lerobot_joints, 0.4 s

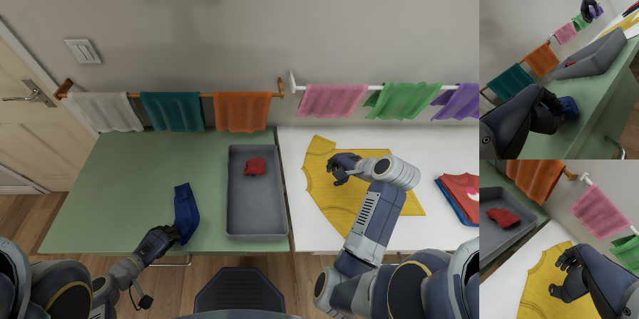R joints 27 9 2 107 20 -85 -31, 443 -324 973, 0 0 -100, 100 9 0, 37, tips 15 21 124, 21 73 125, 4 73 125, -13 73 122, -28 76 109. L joints 2 -37 29 92 97 -60 -112, 267 226 836, 40 -25 -88, -75 47 -47, 0, tips 17 -43 122, 22 -58 125, 4 -58 124, -13 -53 121, -28 -55 109. Torso joints 709. Base. Head 0 55. Camera 103 0 1559, 57 0 -82, 0 -100 0
{"right_j1.pos": 27.0, "right_j2.pos": 8.7, "right_j3.pos": 2.2, "right_j4.pos": 107.5, "right_j5.pos": 19.5, "right_j6.pos": -84.6, "right_j7.pos": -30.6, "right_grip.pos": 38, "right_thumb_x.pos": 14.8, "right_thumb_y.pos": 20.9, "right_thumb_z.pos": 124.4, "right_index_x.pos": 21.2, "right_index_y.pos": 72.9, "right_index_z.pos": 125.2, "right_middle_x.pos": 3.9, "right_middle_y.pos": 72.6, "right_middle_z.pos": 125.1, "right_ring_x.pos": -12.7, "right_ring_y.pos": 73.1, "right_ring_z.pos": 121.7, "right_little_x.pos": -27.7, "right_little_y.pos": 75.6, "right_little_z.pos": 109.3, "left_j1.pos": 2.5, "left_j2.pos": -36.9, "left_j3.pos": 28.5, "left_j4.pos": 91.7, "left_j5.pos": 96.5, "left_j6.pos": -59.9, "left_j7.pos": -111.8, "left_grip.pos": 0, "left_thumb_x.pos": 16.5, "left_thumb_y.pos": -43.3, "left_thumb_z.pos": 122.2, "left_index_x.pos": 21.9, "left_index_y.pos": -57.9, "left_index_z.pos": 125.1, "left_middle_x.pos": 4.5, "left_middle_y.pos": -57.8, "left_middle_z.pos": 124.3, "left_ring_x.pos": -12.7, "left_ring_y.pos": -53.0, "left_ring_z.pos": 121.4, "left_little_x.pos": -27.9, "left_little_y.pos": -55.3, "left_little_z.pos": 109.4, "t1.pos": 708.7, "forward.pos": 0.0, "left.pos": 0.0, "turn_left.pos": 0.0, "pan.pos": 0.0, "tilt.pos": 55.0}

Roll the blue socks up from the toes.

{"right_j1.pos": 27.0, "right_j2.pos": 8.7, "right_j3.pos": 2.2, "right_j4.pos": 107.5, "right_j5.pos": 19.5, "right_j6.pos": -84.6, "right_j7.pos": -30.5, "right_grip.pos": 39, "right_thumb_x.pos": 14.9, "right_thumb_y.pos": 20.8, "right_thumb_z.pos": 124.4, "right_index_x.pos": 21.1, "right_index_y.pos": 72.2, "right_index_z.pos": 125.1, "right_middle_x.pos": 4.0, "right_middle_y.pos": 72.6, "right_middle_z.pos": 125.1, "right_ring_x.pos": -12.6, "right_ring_y.pos": 73.2, "right_ring_z.pos": 121.7, "right_little_x.pos": -27.6, "right_little_y.pos": 75.0, "right_little_z.pos": 109.3, "left_j1.pos": -3.0, "left_j2.pos": -39.0, "left_j3.pos": 24.9, "left_j4.pos": 105.8, "left_j5.pos": 71.1, "left_j6.pos": -49.9, "left_j7.pos": -83.0, "left_grip.pos": 0, "left_thumb_x.pos": 17.4, "left_thumb_y.pos": -59.3, "left_thumb_z.pos": 115.1, "left_index_x.pos": 20.6, "left_index_y.pos": -46.3, "left_index_z.pos": 121.1, "left_middle_x.pos": 4.7, "left_middle_y.pos": -53.3, "left_middle_z.pos": 122.3, "left_ring_x.pos": -12.7, "left_ring_y.pos": -53.6, "left_ring_z.pos": 121.4, "left_little_x.pos": -27.8, "left_little_y.pos": -55.3, "left_little_z.pos": 109.4, "t1.pos": 708.7, "forward.pos": 0.0, "left.pos": 0.1, "turn_left.pos": 0.0, "pan.pos": 0.0, "tilt.pos": 55.0}
